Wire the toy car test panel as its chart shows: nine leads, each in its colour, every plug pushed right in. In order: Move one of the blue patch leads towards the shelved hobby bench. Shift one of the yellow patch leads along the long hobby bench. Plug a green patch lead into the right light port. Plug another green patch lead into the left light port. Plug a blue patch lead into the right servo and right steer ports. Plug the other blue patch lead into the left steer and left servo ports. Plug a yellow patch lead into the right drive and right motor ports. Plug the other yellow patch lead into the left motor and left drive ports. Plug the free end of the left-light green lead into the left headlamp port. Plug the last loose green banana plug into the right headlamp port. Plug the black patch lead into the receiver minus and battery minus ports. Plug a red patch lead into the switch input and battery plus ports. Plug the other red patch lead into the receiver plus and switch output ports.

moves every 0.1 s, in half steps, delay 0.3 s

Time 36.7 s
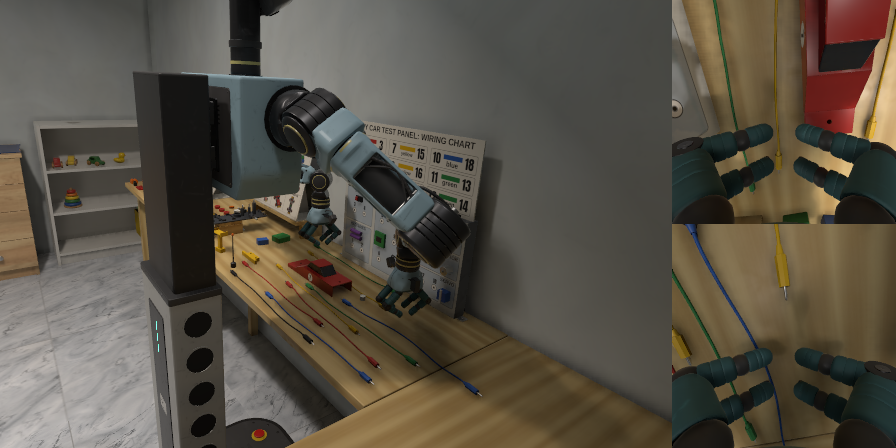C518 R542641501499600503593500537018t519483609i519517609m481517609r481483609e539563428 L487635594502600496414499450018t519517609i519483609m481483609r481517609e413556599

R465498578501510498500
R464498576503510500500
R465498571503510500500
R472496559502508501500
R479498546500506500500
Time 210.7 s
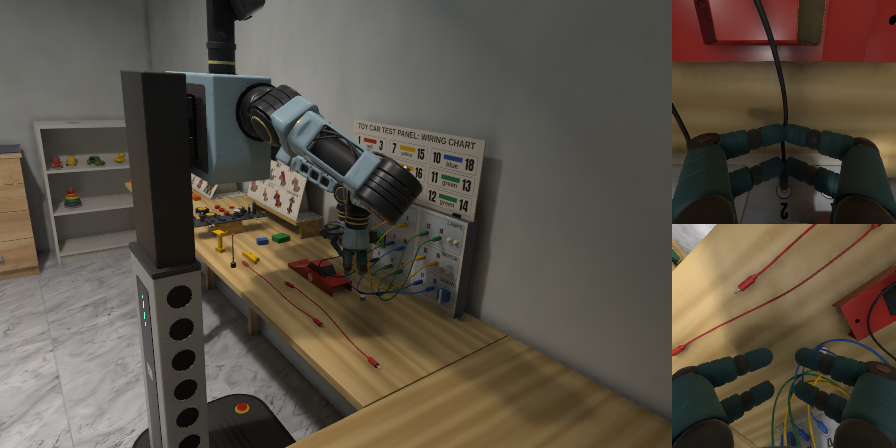C518 R512621510500600500498500600018t519483609i519517609m481517609r481483609e520547437 L511638579505600503441500581000t519506608i519494608m481493608r481507608e444553607

Lt500485486i500521476r500479476
L517498515
hold
L510500510
hold
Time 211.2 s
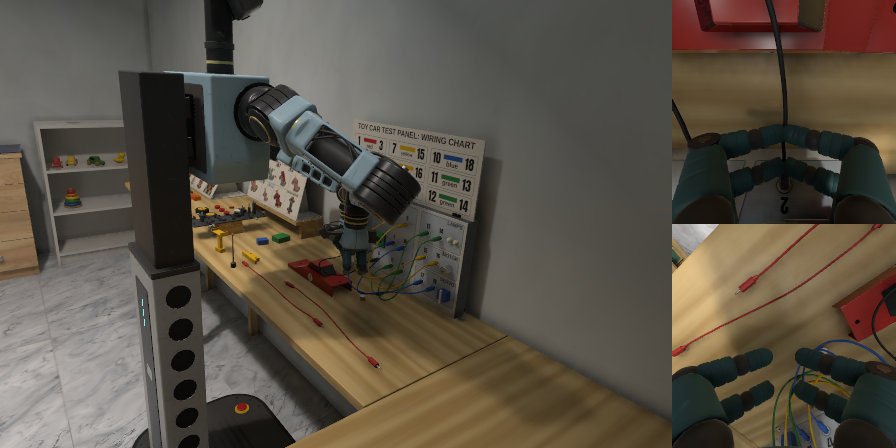C518 R512621510500600500498500600018t519483609i519517609m481517609r481483609e520547437 L512638580505600503441500581000t519505607i519494608m481494608r481507608e445553606

hold
hold
hold
hold
hold
hold
hold
L510502510
L510498510
L512496511
hold
L512498511
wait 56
R504504488500510500500 L508498509t500486487r500479477
R505510469499522502500 L504498505t500491492i500515484m500515485r500485484
R507516443499536502500 L499498504t500502498i500501495m500502495r500498495
